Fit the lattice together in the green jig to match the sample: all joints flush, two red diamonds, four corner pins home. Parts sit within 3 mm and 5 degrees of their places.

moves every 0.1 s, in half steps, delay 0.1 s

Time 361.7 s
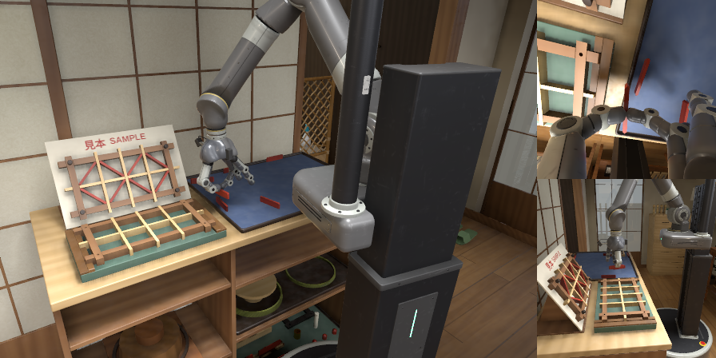C524 R464632525503600502568496573000t500487658i530605672m500510660r470607670e527488510

R412500416500466500500
R412500416500468500500t500513492i500497501m500481488r500495503
R413500418499470502500
R413500418499472502500t500513491i500496502m500480487r500496502
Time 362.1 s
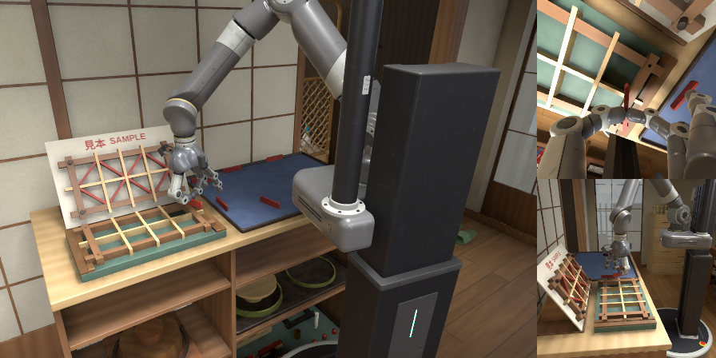C524 R445632506502600503548496588000t500487658i530601673m500510660r470601673e515493506

R413500418500474502500t500514491i500496502m500479486r500496502
R413500418500476502500e444542472
R412500416500478502500t500514490i500497501r500497501e444546470
R414500418498482500500e442548464
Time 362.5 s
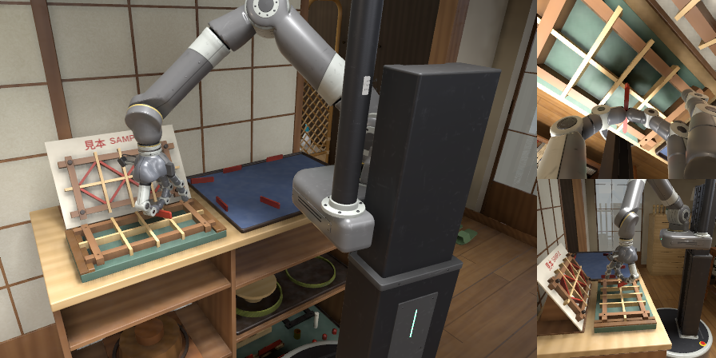C524 R425632488501600503530496595000t500487658i530597675m500510660r470597675e503501500

R417500419498486500500e445550460
R421502426500488502500i500499501e449552459
R437512441500492502500
R455524457500494502500
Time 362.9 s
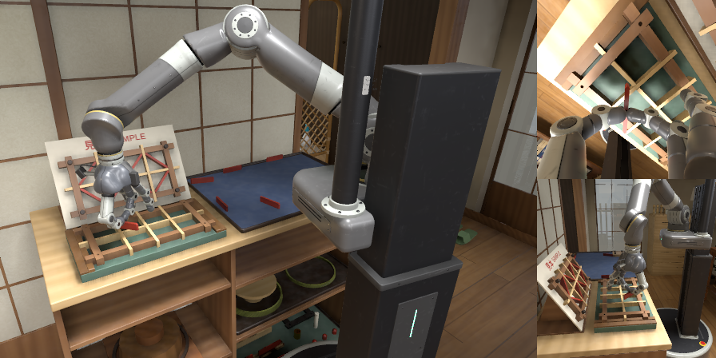C524 R407633471502600503520496598000t500487658i530596676m500510660r470595676e490513491

R476528477
R490524492
R498514499
hold
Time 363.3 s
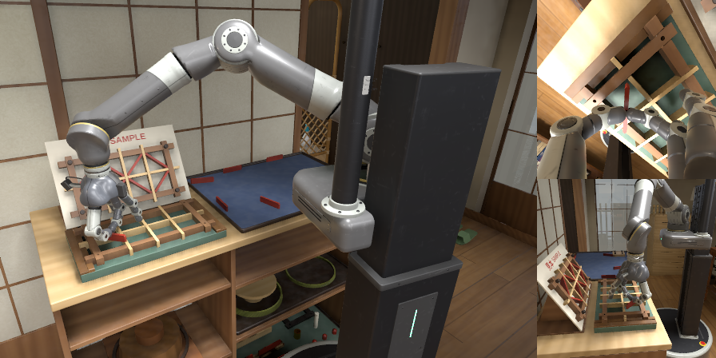C524 R402638467501600504518496598000t500487658i530595676m500510660r470595676e484521487

hold
hold
hold
hold
Ri500513493r500512494
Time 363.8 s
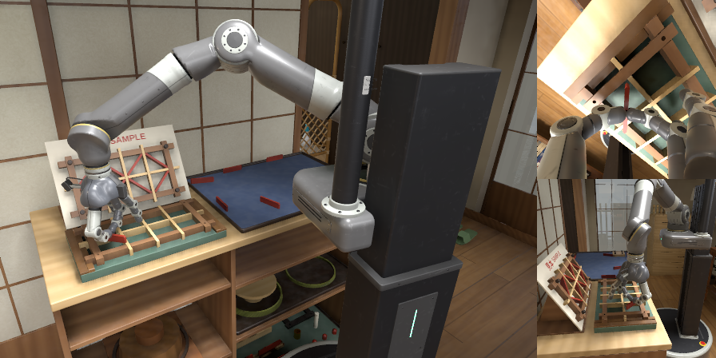C524 R402639467501600504518496598000t500487658i530595676m500510660r470595676e484521487

Rr500513493
Ri500513492r500513492
Ri500513492r500513492
Ri500513491r500513491
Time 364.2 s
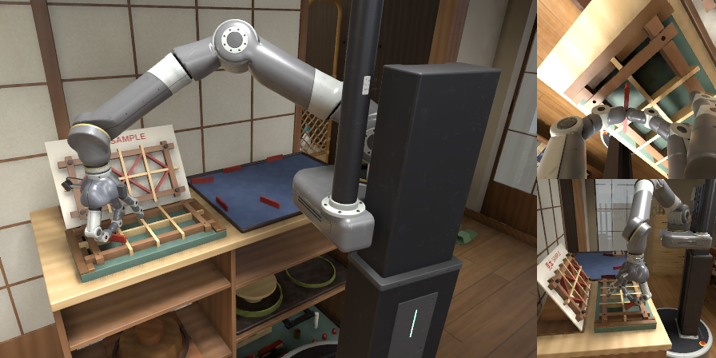C524 R402639467501600504518496598000t500487658i530609669m500510660r470609668e484521487

Ri500512491r500511492
Ri500505496r500510492
Ri500505496
hold
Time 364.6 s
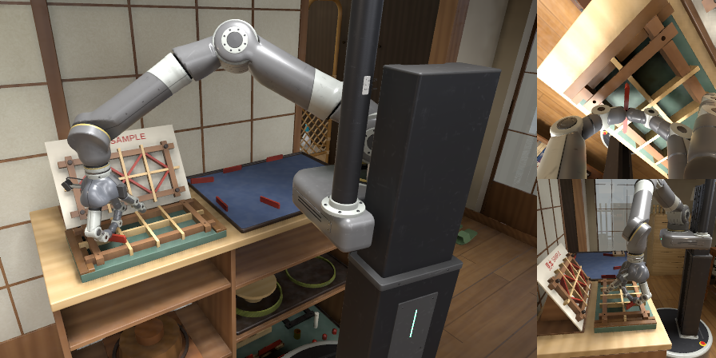C524 R402639467501600504518496598000t500487658i530621660m500510660r470624657e484521487

hold
R500500500500500498500
R498504500497500495500
R496506501496498493500
R497506503
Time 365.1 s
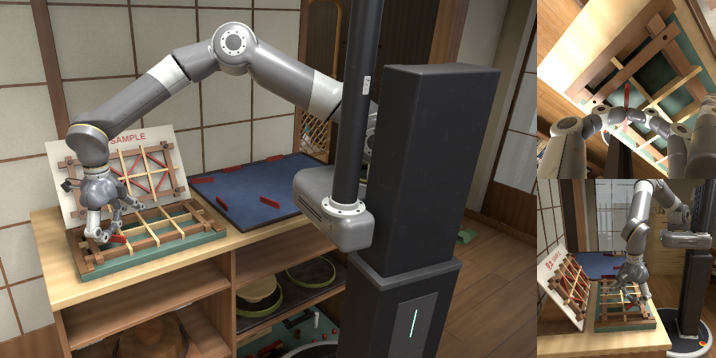C524 R401639467503600502518497598000t500487658i530622659m500510660r470626656e484522487

R496506501500500498500
R496504501
R494502501
R496502501
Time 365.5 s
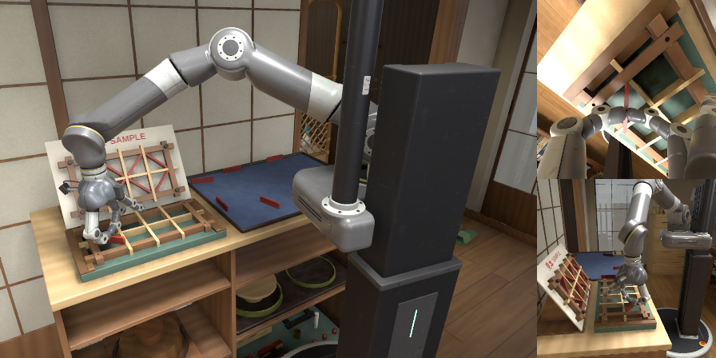C524 R401640467505600502517498598000t500487658i530622659m500510660r470626656e482525487

R502504500501500504500
R502506500499500506500
R504508499499500506500
R504508499
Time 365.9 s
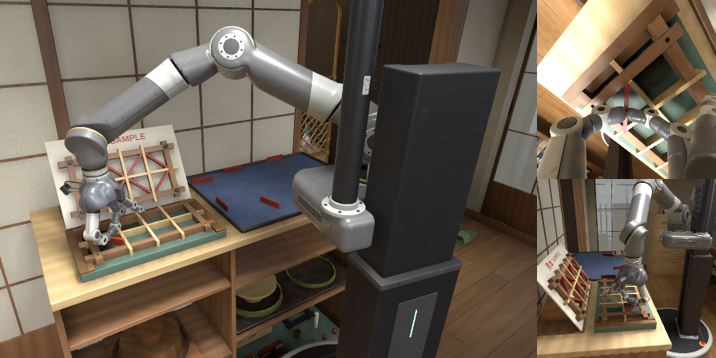C524 R400641467502600502517498598000t500487658i530622659m500510660r470626656e482524487

R502508500500500502500
R500510500500500502500
R500510500
R502508500
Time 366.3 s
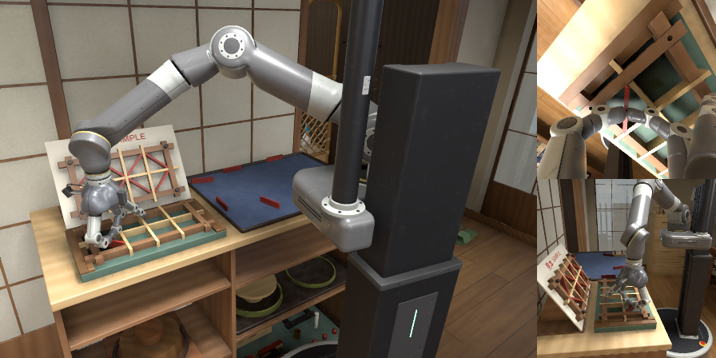C524 R401644467501600502517498598000t500487658i530622659m500510660r470626656e483524487

R502506500
R500504502
R500504500
R500502500
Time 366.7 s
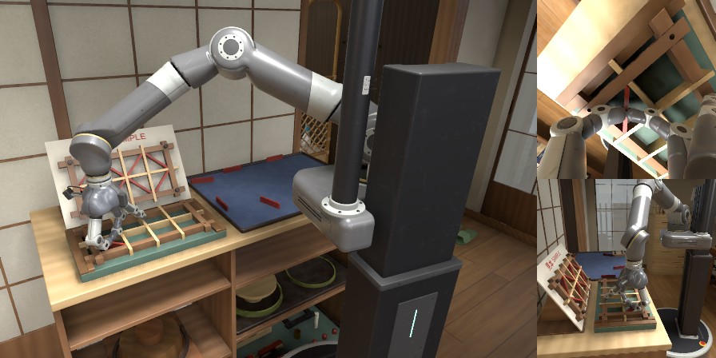C524 R401645467501600502517498598000t500487658i530622659m500510660r470626656e482525487

hold
hold
Rt500507495m500489493r500501499
R500500500t500500501i500501500m500499500r500501500
Rt500498500m500501500
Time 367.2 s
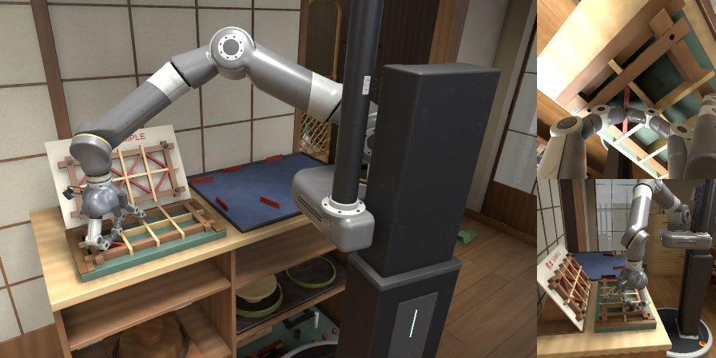C524 R401645467500600502517498598000t500487658i530622659m500510660r470626656e482525487

Rt500497500m500503500
Rt500495500m500505500r500503497
Rt500495500m500506500r500501500
Ri500501499r500499501
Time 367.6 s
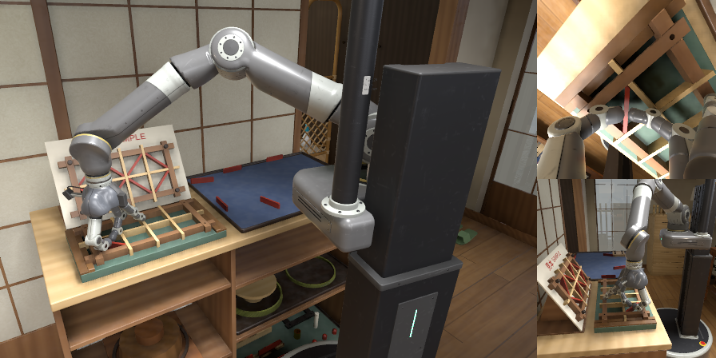C524 R401645467500600502517498598006t500484659i530622659m500513660r470622660e482525487

Rt500498499i500502499r500504496
Rr500503497
Ri500501499r500503497
Rr500501499
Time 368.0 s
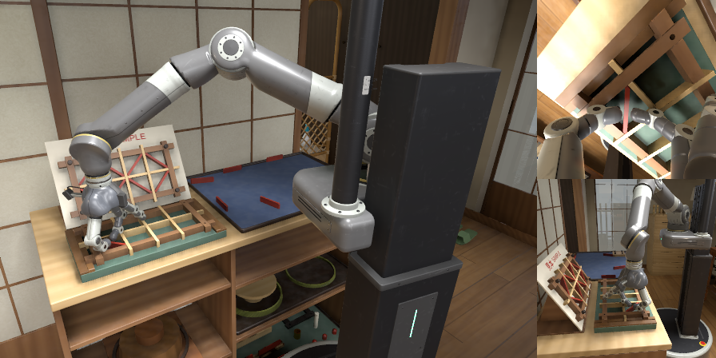C524 R401645467500600502517498598012t500481658i530624658m500516660r470624657e482525487

hold
Ri500503497
Ri500502498
Ri500503497
hold
Ri500502498
R500490500i500504496
R500476500i500503498
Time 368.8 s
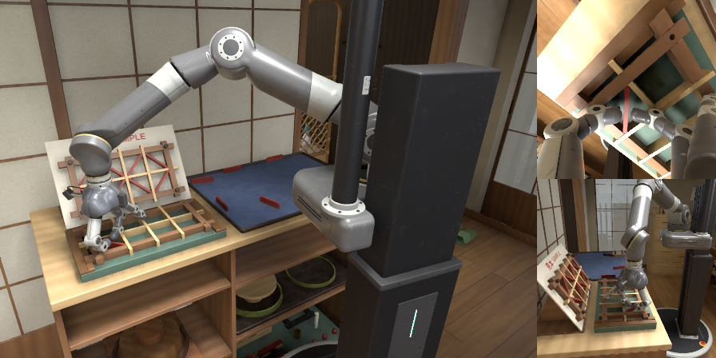C524 R401645467500600502517498598012t500481657i530622659m500517660r470625656e482525487

R508466506500498500500i500504496
R521464518500496500500i500502498
R539474534500494500500
R558488552500490500500e537456545
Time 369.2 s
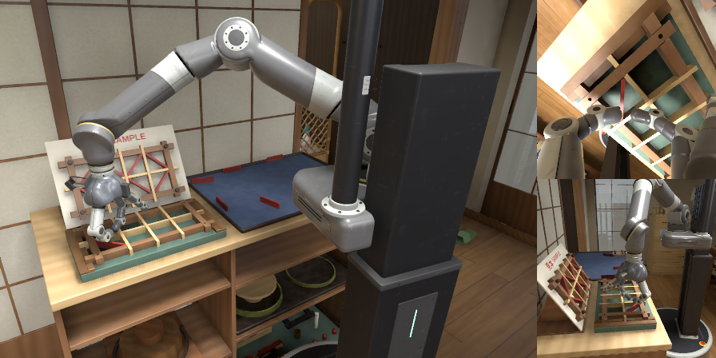C524 R404638469500600502515498599012t500481657i530625657m500517660r470625656e485520488

R575498566500486498500e546454555
R587498578500482498500e555452557
R592498583500476500500
R594500584500472500500
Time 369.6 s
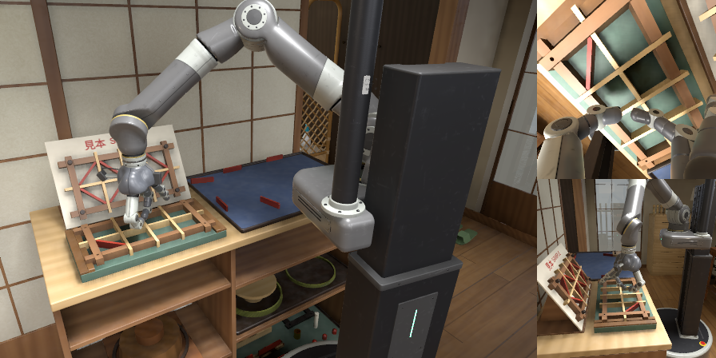C524 R421637485500600502503498600012t500481657i530625657m500517660r470625656e496509499

R594500582500468498500
R594500582501466498500
R594500582501464498500e567470550
R594500582500462498500
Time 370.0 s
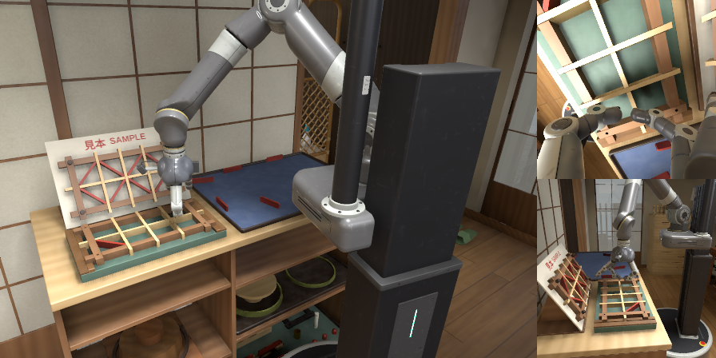C524 R442637503499600503477497597012t500481657i530625657m500517660r470625656e510499510

R594500584500460498500
R594500582500460498500
R594500582500462498500
R592500583500462498500
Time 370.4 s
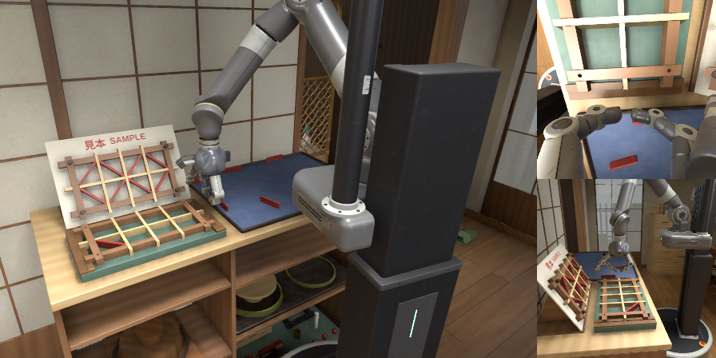C524 R463637521498600502448497586012t500481657i530625657m500517660r470625656e527494519

R594500582500460500500e578492535
R594500582502460500500e582494534
R594500582501462498500
R592500583500462498500
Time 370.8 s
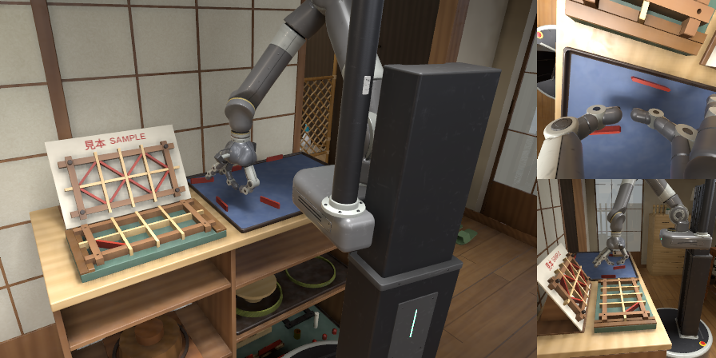C524 R484637539497600502425496566012t500481657i530625657m500517660r470625656e545491527

R592500585500460500500
R594500584500460500500
R594500582500462498500
R592500583501460498500e583516519
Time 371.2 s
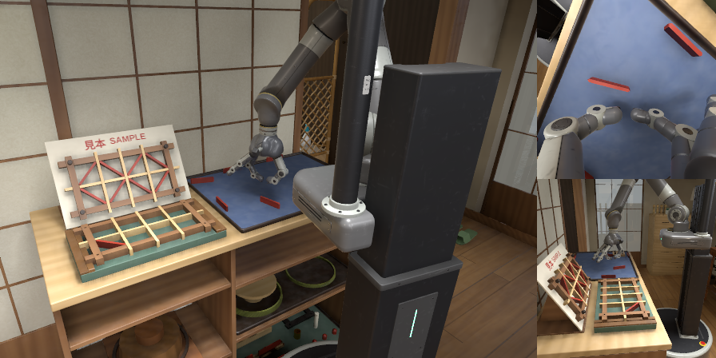C524 R505637558497600501408497540012t500481657i530625657m500517660r470625656e563492532

R592500583502460500500
R594500582500462500500
R594500582500466500500
R594500582500468500500
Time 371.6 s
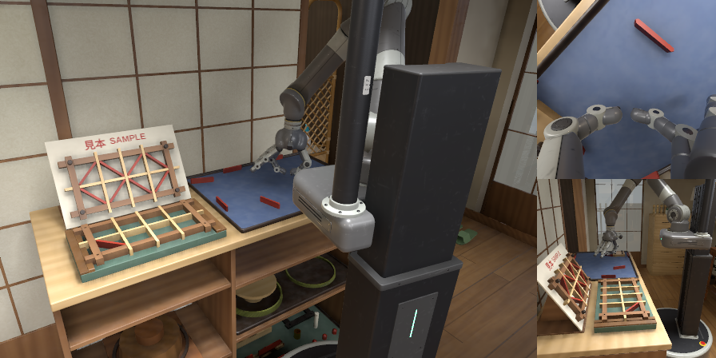C524 R526637576496600500401496511012t500481657i530625657m500517660r470625656e582496536

R594500582501472498500
R592500583501476498500e558530509
R587506578502480500500
R578518570500486500500
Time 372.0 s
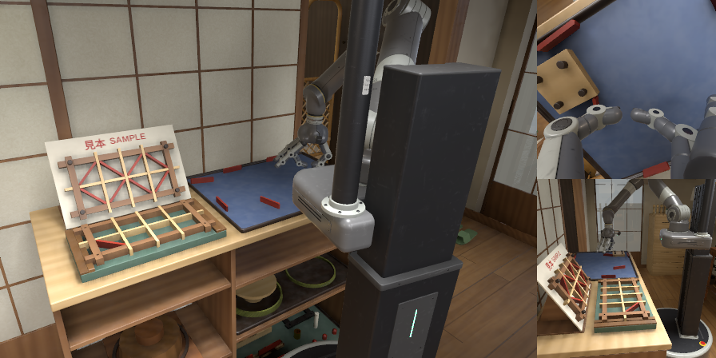C524 R544637592496600499400496492012t500481657i530625657m500517660r470625656e596502538

R560524553500490498500
R537526534501494498500
R521520518502496500500
R508508506
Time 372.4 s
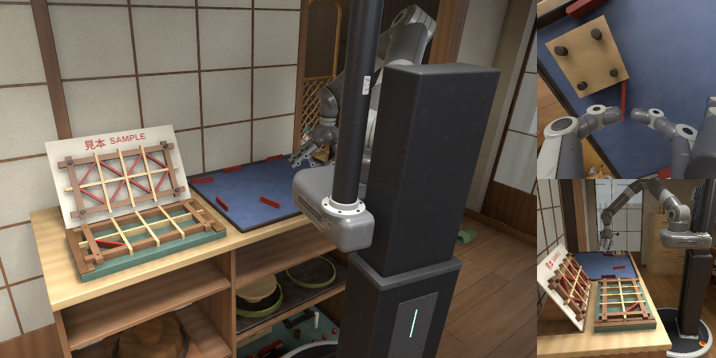C524 R558642604496600499402496483012t500481657i530625657m500517660r470625656e603510541

hold
hold
hold
R500500500
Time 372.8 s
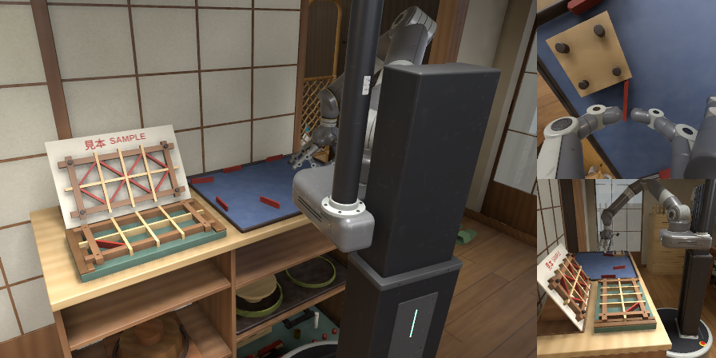C524 R559643605496600499402496482012t500481657i530625657m500517660r470625656e604511542

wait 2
R500512500
R498526500
R498530500
R500526500
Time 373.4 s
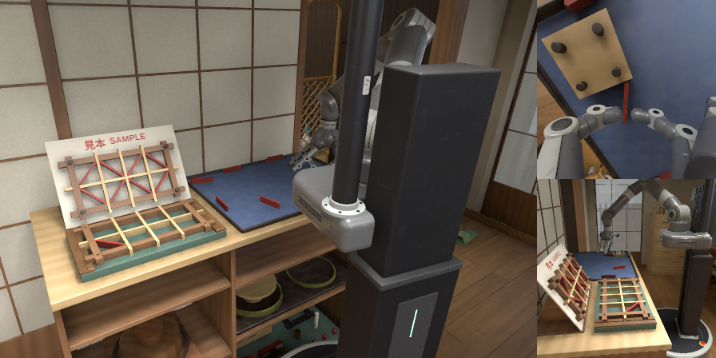C524 R558646605496600499402496482012t500481657i530625657m500517660r470625656e603513543

R500520498
R500512500
hold
R500500500
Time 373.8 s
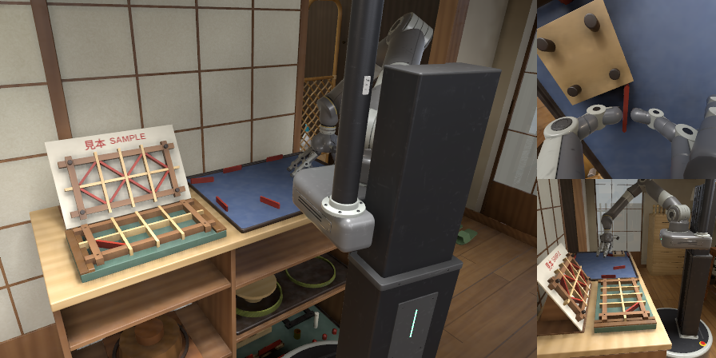C524 R558650605496600499402496482012t500481657i530625657m500517660r470625656e603515545

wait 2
Rt500505501m500495500
hold
Rt500505500m500495500
Rt500504500m500495500
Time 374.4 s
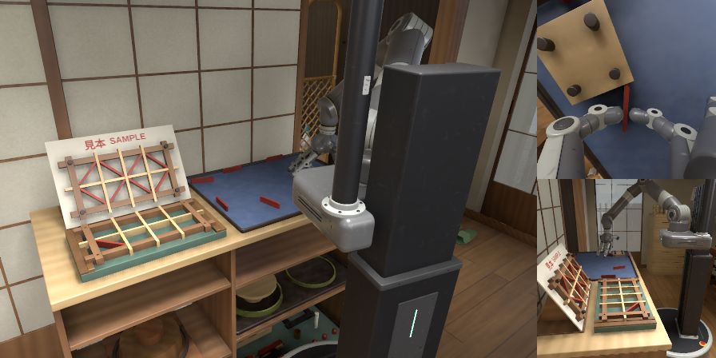C524 R558650605496600499402496482006t500484658i530625657m500513660r470625656e603515545

Rt500504500m500495500
Rt500501499i500499501m500496498r500499501
Rt500502497i500496503m500495496r500496504
Rt500503497i500495504m500493496r500494505
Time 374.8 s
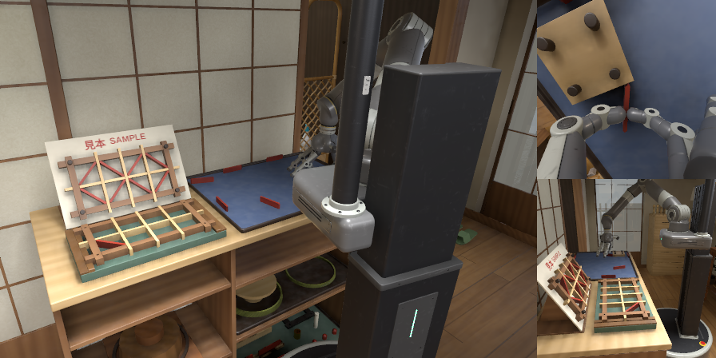C524 R558650605496600499402496482001t500487659i530625657m500510661r470625657e603515545

Rt500504498i500495504m500495498
Ri500496504m500494497
R500502500t500505498i500495504m500493497r500496503
Ri500495504r500495504
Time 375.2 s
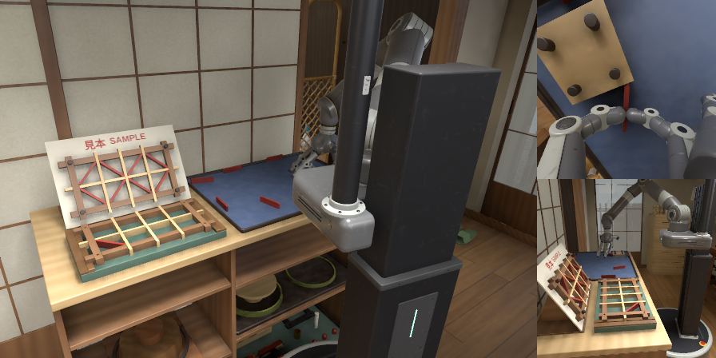C524 R558650605496600499402496482000t500486658i530619661m500510660r470619662e603515545

Rt500506497i500498501m500492496r500495504
R500494500i500497502m500491496r500496503
R500480500i500497502m500490495r500497502
R497458497t500507496i500496503m500489494r500497502e504478483
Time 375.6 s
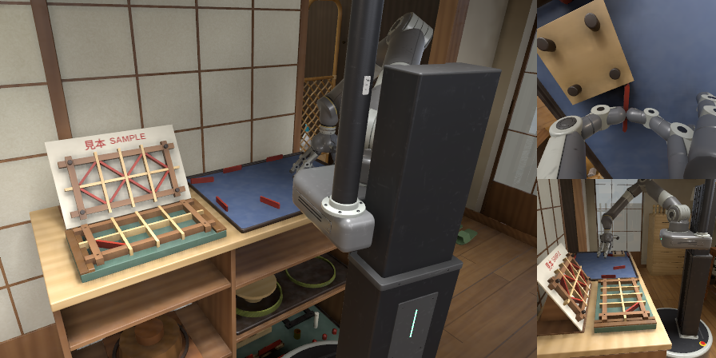C524 R558650605496600499402496482000t500487658i530615665m500510660r470614666e603515545

R492434494e504464472
R481428482t500508495i500496502m500488493r500497502e494454468
R463440466500502500500i500497502m500487493r500496502e484454469
R440462448t500509495i500497502m500486492r500496502e474460475
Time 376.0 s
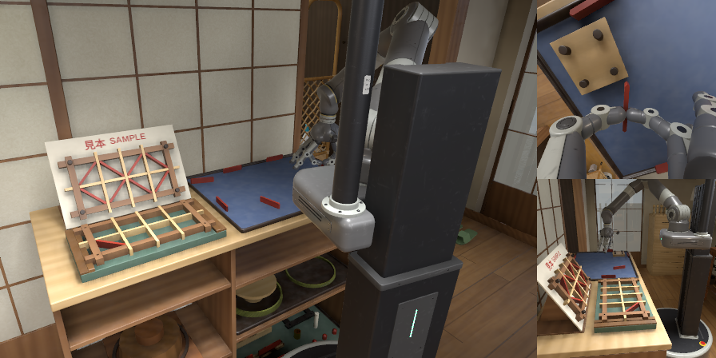C524 R556637603496600500402496482000t500487658i530610668m500509660r470611668e603507539

R425484434498502500500e464468486
R414496424498504500500t500510494i500497502m500485491r500498502e457472492
R411500419500504500500e453476493
R410500417500504500500t500511493i500497502m500484490r500497502e449478494
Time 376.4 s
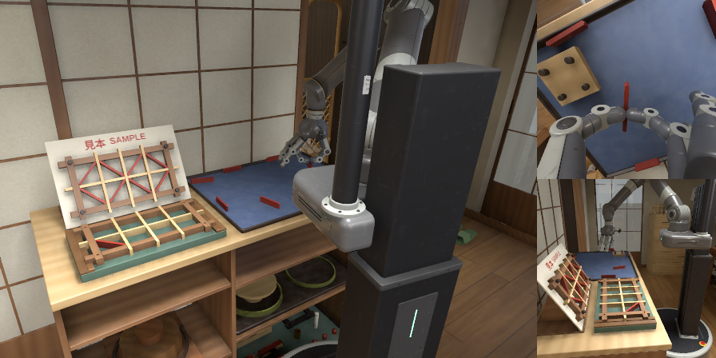C524 R541632589496600500401496485000t500487658i530607670m500509661r470607670e595499535

R411500419498506500500e445480495
R409500421498506500500i500497501m500482489r500498501e444484497
R409500419500506500500t500512492m500482488r500497501e441486496
R411498419500506500500i500497501m500481488r500496502
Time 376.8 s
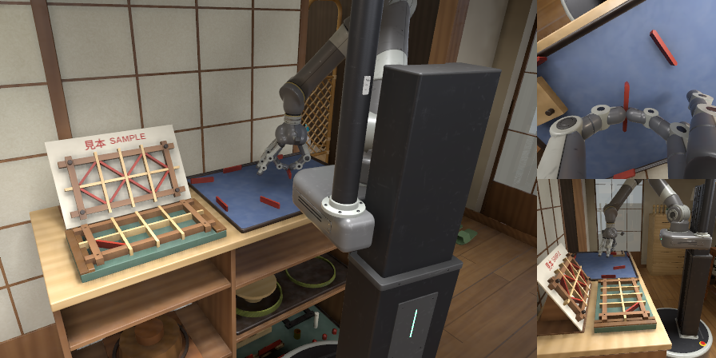C524 R520632571497600500401497489000t500487658i530604672m500509661r470604672e582494534

R411498419498508500500t500513491i500497502m500480487r500496502
R411500421499508502500
R411502419499508502500t500514491i500496502m500479486r500497501
R411500419500510500500
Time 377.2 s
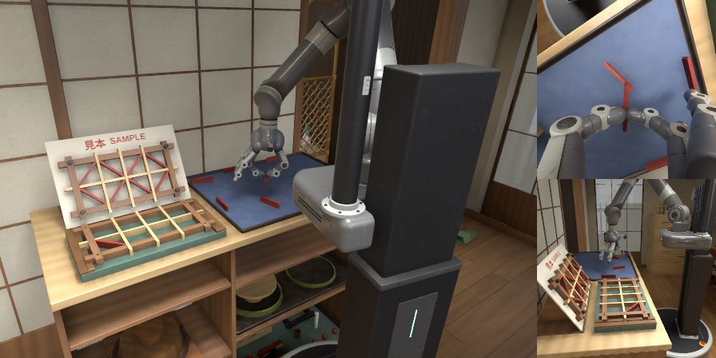C524 R500632553497600500400497495000t500487658i530600674m500509661r470600674e567492532

R411498419500510500500t500514490i500496501m500478485r500497501e429504494
R409498419499510502500
R411500421499510502500
R411500419500508500500i500499501r500498501
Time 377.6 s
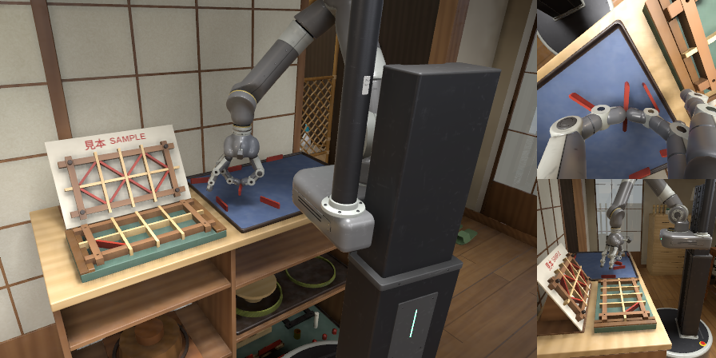C524 R480632535497600500400497503000t500487658i530596675m500509661r470597675e551492531

R411500419500508502500
R411500419500508502500
R411500419499506502500e426524483
R411500419499506502500e428528482
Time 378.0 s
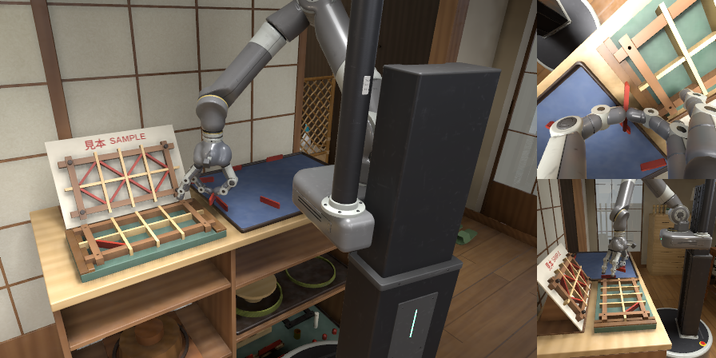C524 R460632517497600501401497510000t500487658i530595676m500509661r470595676e533495526

R411500419500506500500e426530475
R411498419500504500500
R411498419500504502500
R413500420500504502500
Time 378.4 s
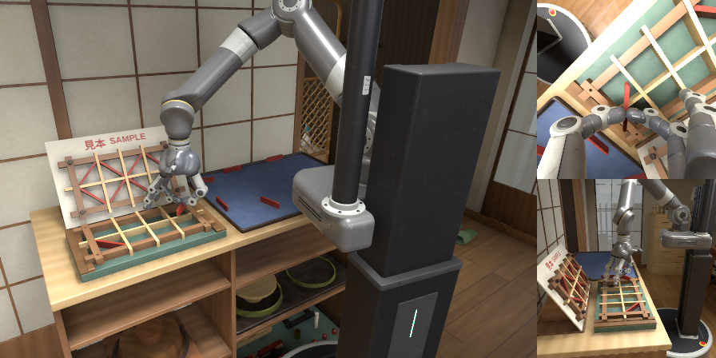C524 R439632499498600500401498514000t500487658i530595676m500509661r470595676e516502520

R416500423
R427506435500502502500
R443518450e453538474
R464526470
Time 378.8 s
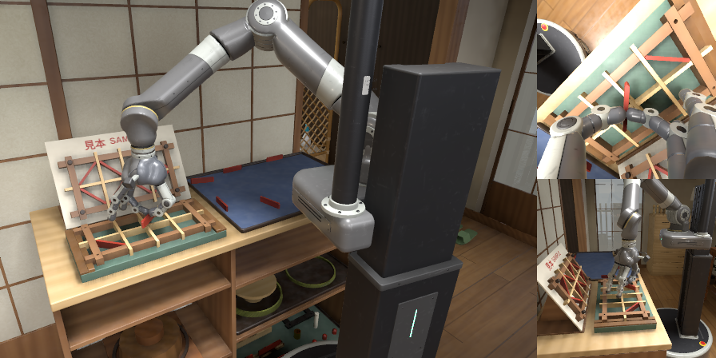C524 R421633483498600501401498517000t500487658i530595676m500510661r470595676e501510511

R484526485
R495518495
hold
hold
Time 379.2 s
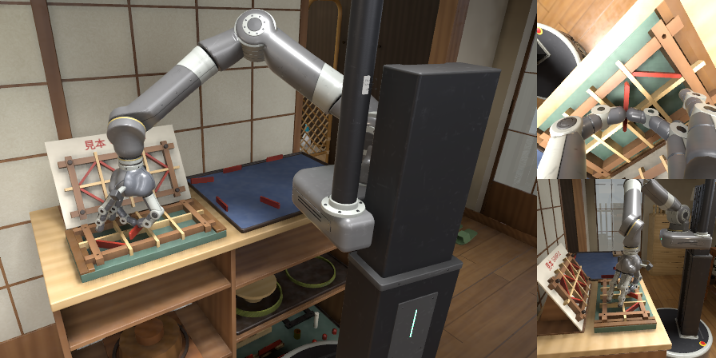C524 R416638478497600501402497517000t500487658i530595676m500510661r470595676e495516509

hold
Ri500513493r500512494
Rr500513493
Ri500513492r500513492
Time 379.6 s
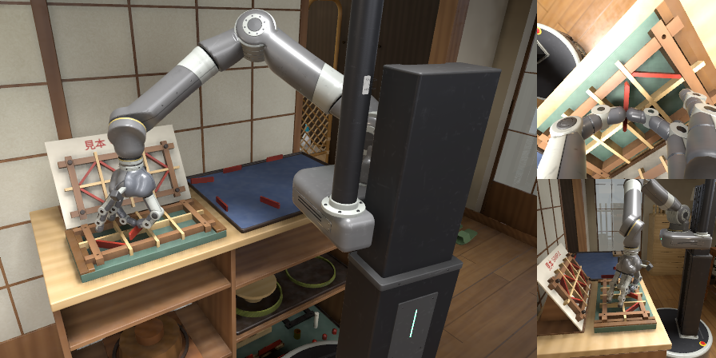C524 R416638478497600501402497517000t500487658i530597675m500510661r470597675e495516509

Ri500513492r500513492
Ri500513491r500513491
Ri500512491r500511492
Ri500511491r500509492
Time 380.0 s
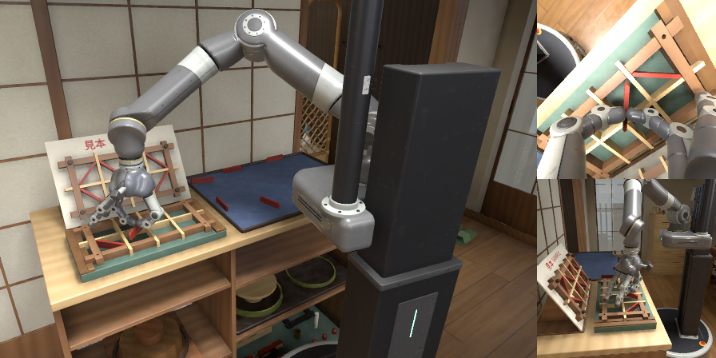C524 R416638478497600501402497517000t500487658i530614666m500510661r470613666e495516509

hold
hold
R500502500502502501500
R501504498505502503500
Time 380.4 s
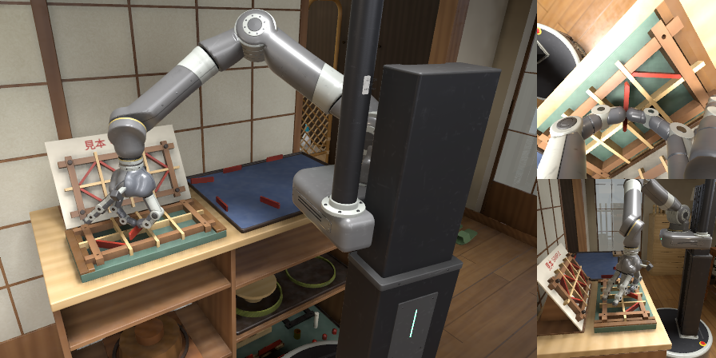C524 R416638478497600501402497517000t500487658i530627655m500510661r470624657e495516509

R501506496507500502500
R500506498506500501500
R499506496
R501504494
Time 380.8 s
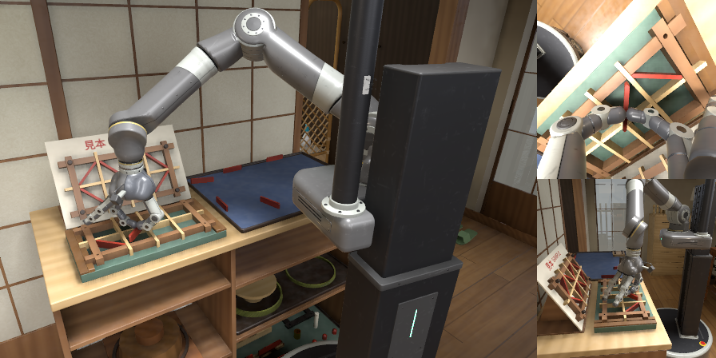C524 R416640478496600505402495518000t500487658i530627655m500510661r470624656e494515506

R501502496
R500502498
R500504500498500500500
R500506500494500501500
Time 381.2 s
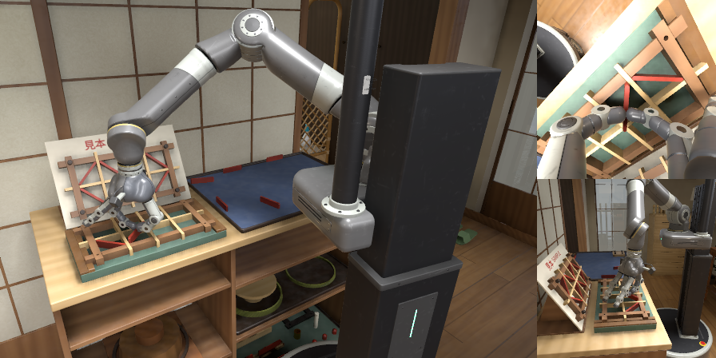C524 R415640477496600505402495518000t500487658i530627655m500510661r470624656e494516505

R500508502494500501500
R500510502496500501500
R500510502496500501500
R502510501498500500500
